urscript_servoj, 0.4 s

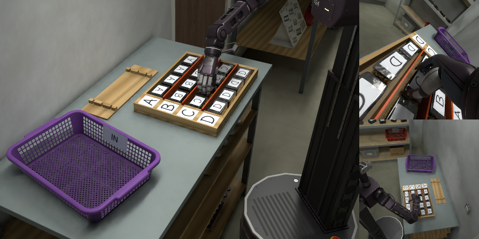R joints 18 50 -48 96 68 -40 -27, 412 -169 56, -4 5 -100, 61 79 1, 57, tips 13 5 104, 18 74 106, 4 74 105, -10 75 102, -23 75 92. Torso joints 849. Base. Camera 865 1093 924, -20 -77 -61, -97 25 1
servoj([0.3166, 0.8696, -0.8419, 1.6704, 1.1884, -0.6982, -0.4761])
rq_move(76)
set_thumb([0.013, 0.005, 0.104])
set_index([0.018, 0.074, 0.106])
set_middle([0.004, 0.074, 0.105])
set_ring([-0.010, 0.075, 0.102])
set_little([-0.023, 0.075, 0.092])
set_torso([0.849])
set_base([0.000, 0.000, 0.0000])

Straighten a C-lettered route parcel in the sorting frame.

servoj([0.3201, 0.8685, -0.8380, 1.7152, 1.0600, -0.7514, -0.3364])
rq_move(2)
set_thumb([0.013, -0.007, 0.104])
set_index([0.018, 0.085, 0.106])
set_middle([0.004, 0.092, 0.105])
set_ring([-0.010, 0.086, 0.102])
set_little([-0.024, 0.086, 0.087])
